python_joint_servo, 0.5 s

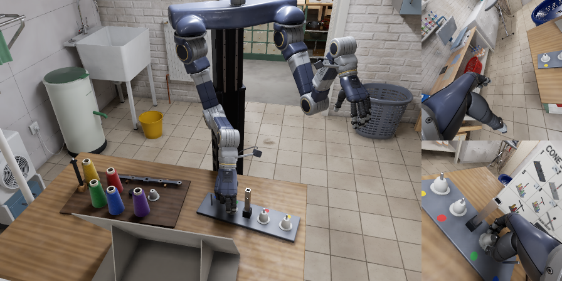R joints -33 23 37 84 -24 -66 17, 562 -199 911, 0 0 -100, 94 -35 0, 22, tips 14 28 124, 23 65 125, 6 65 125, -10 43 56, -22 41 51. L joints 13 46 -7 107 10 -115 1, 514 234 1163, 0 0 -100, -100 0 0, 96, tips 15 12 123, 21 -106 124, 4 -106 125, -13 -107 122, -28 -104 102. Torso joints 700. Base. Camera 1337 -452 1756, -80 19 -57, 26 96 -4
right.servo_j([-0.574, 0.399, 0.648, 1.460, -0.418, -1.150, 0.296])
right.gripper.move(0.022)
right.move_thumb(0.014, 0.028, 0.124)
right.move_index(0.023, 0.065, 0.125)
right.move_middle(0.006, 0.065, 0.125)
right.move_ring(-0.010, 0.043, 0.056)
right.move_little(-0.022, 0.041, 0.051)
left.servo_j([0.221, 0.799, -0.123, 1.871, 0.168, -2.014, 0.018])
left.gripper.move(0.096)
left.move_thumb(0.015, 0.012, 0.123)
left.move_index(0.021, -0.106, 0.124)
left.move_middle(0.004, -0.106, 0.125)
left.move_ring(-0.013, -0.107, 0.122)
left.move_little(-0.028, -0.104, 0.102)
torso.move(0.700)
base.move(0.000, 0.000, 0.000)

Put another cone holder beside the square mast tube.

right.servo_j([-0.570, 0.396, 0.647, 1.447, -0.412, -1.138, 0.288])
right.gripper.move(0.028)
right.move_thumb(0.014, 0.024, 0.124)
right.move_index(0.024, 0.068, 0.125)
right.move_middle(0.006, 0.068, 0.125)
right.move_ring(-0.011, 0.043, 0.055)
right.move_little(-0.021, 0.041, 0.052)
left.servo_j([0.221, 0.800, -0.123, 1.871, 0.168, -2.013, 0.018])
